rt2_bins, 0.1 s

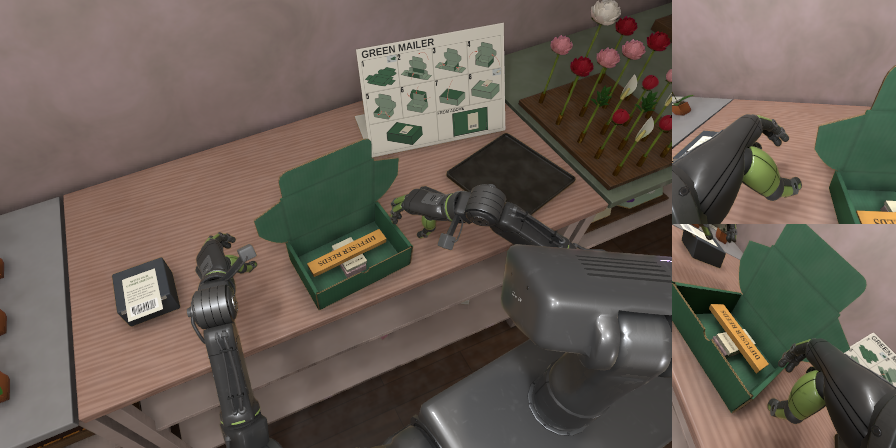R 503 -138 933, 23 9 -97, 88 42 25, 50, tips 15 14 124, 24 79 125, 7 79 125, -9 40 66, -21 39 60. L 592 236 985, 35 -54 -77, -92 -33 -19, 58, tips 15 -10 124, 24 -83 125, 7 -84 125, -10 -41 66, -21 -39 59. Base. Camera -9 271 1806, 55 -24 -80, -47 -88 -6

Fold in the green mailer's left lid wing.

0 128 128 127 128 128 128 123 128 128 128 128 128 128 128 128 128 128 128 128 128 128 128 136 128 129 117 130 137 100 128 128 128 128 128 128 128 128 128 128 128 128 128 128 128 128 128 128
